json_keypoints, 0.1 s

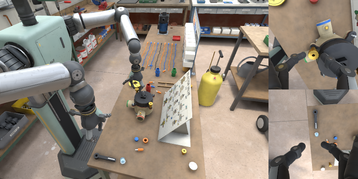R 453 -300 291, 1 0 -100, -1 100 0, 36, tips 0 -28 145, 23 99 133, 0 26 147, -23 101 131. L 518 173 162, 0 -1 -100, 91 -42 1, 34, tips 0 26 145, 23 -102 130, 0 -25 147, -23 -102 129. Base. Camera 722 -619 857, -21 73 -65, 97 23 -5
{"right": {"points": [452.2, -300.1, 411.4, 453.2, -327.6, 291.2, 452.5, -271.4, 291.5], "thumb": [0.0, -27.9, 144.9], "index": [23.0, 98.7, 132.6], "middle": [0.0, 26.1, 146.7], "ring": [-23.0, 101.0, 130.7]}, "left": {"points": [517.6, 174.7, 281.5, 542.0, 162.2, 161.7, 493.4, 184.6, 161.4], "thumb": [0.0, 26.4, 144.9], "index": [23.0, -102.3, 129.5], "middle": [0.0, -24.9, 147.1], "ring": [-23.0, -102.3, 129.1]}, "base": [0.0, 0.0, 0.000]}

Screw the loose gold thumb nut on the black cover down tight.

{"right": {"points": [452.3, -299.9, 411.4, 453.3, -327.4, 291.3, 452.5, -271.3, 291.5], "thumb": [0.0, -27.6, 144.8], "index": [23.0, 102.8, 128.6], "middle": [0.0, 26.7, 146.7], "ring": [-23.0, 103.2, 128.5]}, "left": {"points": [518.3, 174.4, 280.8, 544.3, 174.4, 160.6, 490.5, 172.4, 161.0], "thumb": [0.0, 26.6, 144.9], "index": [23.0, -101.6, 129.4], "middle": [0.0, -25.0, 147.0], "ring": [-23.0, -101.8, 129.6]}}
